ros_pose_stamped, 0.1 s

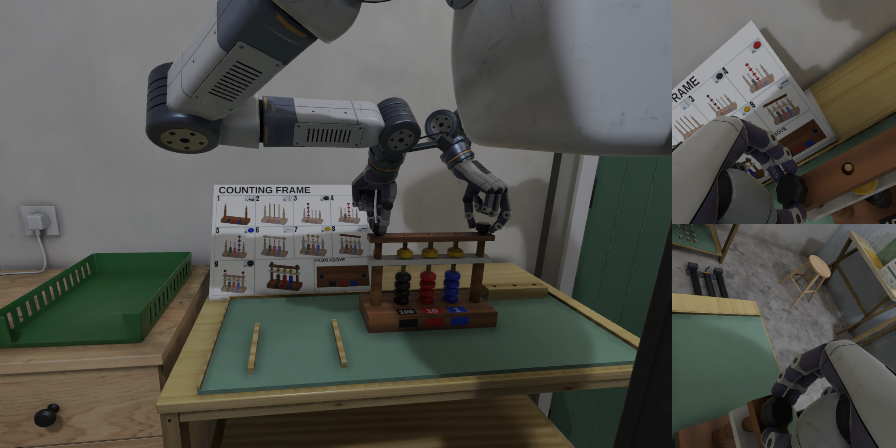R 452 -116 224, -1 0 -100, -71 -70 1, 28, tips 15 25 124, 23 68 125, 7 68 125, -10 40 66, -21 39 59. L 453 111 225, 0 -1 -100, -100 -7 0, 27, tips 15 -25 124, 24 -67 126, 6 -67 125, -10 -40 66, -21 -39 59. Base. Camera -254 295 411, 96 -13 -25, -13 -99 2
right_pose: {position: {x: 0.4517, y: -0.1156, z: 0.2239}, orientation: {x: 0.923, y: -0.385, z: -0.004, w: 0.002}}
right_gripper: {position: 0.0278}
right_thumb: {thumb_x: 0.0149, thumb_y: 0.0250, thumb_z: 0.1241}
right_index: {index_x: 0.0235, index_y: 0.0680, index_z: 0.1251}
right_middle: {middle_x: 0.0065, middle_y: 0.0677, middle_z: 0.1251}
right_ring: {ring_x: -0.0098, ring_y: 0.0402, ring_z: 0.0659}
right_little: {little_x: -0.0214, little_y: 0.0388, little_z: 0.0592}
left_pose: {position: {x: 0.4528, y: 0.1113, z: 0.2255}, orientation: {x: 0.733, y: -0.681, z: 0.003, w: 0.004}}
left_gripper: {position: 0.0269}
left_thumb: {thumb_x: 0.0148, thumb_y: -0.0252, thumb_z: 0.1243}
left_index: {index_x: 0.0238, index_y: -0.0668, index_z: 0.1255}
left_middle: {middle_x: 0.0064, middle_y: -0.0674, middle_z: 0.1254}
left_ring: {ring_x: -0.0102, ring_y: -0.0403, ring_z: 0.0658}
left_little: {little_x: -0.0213, little_y: -0.0390, little_z: 0.0593}
base: {forward: 0.0000, left: 0.0000, turn_left: 0.000}

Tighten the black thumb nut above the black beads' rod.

right_pose: {position: {x: 0.4518, y: -0.1157, z: 0.2239}, orientation: {x: 0.928, y: -0.372, z: 0.000, w: 0.000}}
right_gripper: {position: 0.0210}
right_thumb: {thumb_x: 0.0148, thumb_y: 0.0273, thumb_z: 0.1240}
right_index: {index_x: 0.0235, index_y: 0.0640, index_z: 0.1250}
right_middle: {middle_x: 0.0065, middle_y: 0.0627, middle_z: 0.1251}
right_ring: {ring_x: -0.0099, ring_y: 0.0403, ring_z: 0.0652}
right_little: {little_x: -0.0212, little_y: 0.0388, little_z: 0.0592}
left_pose: {position: {x: 0.4528, y: 0.1115, z: 0.2256}, orientation: {x: 0.746, y: -0.665, z: 0.001, w: 0.000}}
left_gripper: {position: 0.0095}
left_thumb: {thumb_x: 0.0148, thumb_y: -0.0285, thumb_z: 0.1242}
left_index: {index_x: 0.0238, index_y: -0.0608, index_z: 0.1255}
left_middle: {middle_x: 0.0064, middle_y: -0.0624, middle_z: 0.1254}
left_ring: {ring_x: -0.0103, ring_y: -0.0404, ring_z: 0.0653}
left_little: {little_x: -0.0210, little_y: -0.0389, little_z: 0.0594}
